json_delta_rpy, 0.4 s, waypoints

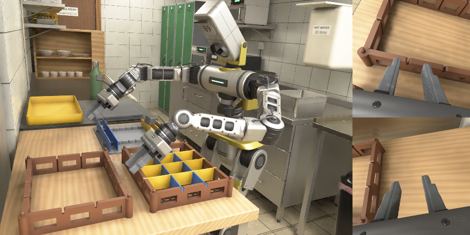R 654 -169 161, 76 -11 -64, -14 -99 0, 34. L 676 220 106, 73 -18 -65, -24 -97 1, 34. Base. Camera 1075 920 497, -60 -75 -28, -79 61 6

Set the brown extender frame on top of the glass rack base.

{"right": {"position": {"x": 29.4, "y": 108.4, "z": -54.8}, "rotation": {"roll": 0.0, "pitch": 0.1, "yaw": -5.8}}, "left": {"position": {"x": 86.7, "y": 48.0, "z": -12.1}, "rotation": {"roll": -0.1, "pitch": -0.7, "yaw": 0.0}}}
